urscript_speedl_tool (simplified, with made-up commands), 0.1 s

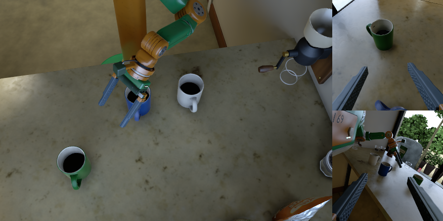R -426 694 720, 83 13 -55, -51 -25 -82, 80. L -124 805 368, -50 71 -49, -70 -1 71, 80. Camera 942, 3 91 42, 100 -3 0

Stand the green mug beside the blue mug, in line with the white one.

right: speedl(in_tool([0.000, 0.000, 0.000, 0.00, 0.00, 0.00]), a=5)
right: rq_move(0)
left: speedl(in_tool([0.133, -0.009, 0.170, 0.07, -0.03, -0.08]), a=5)
left: rq_move(0)
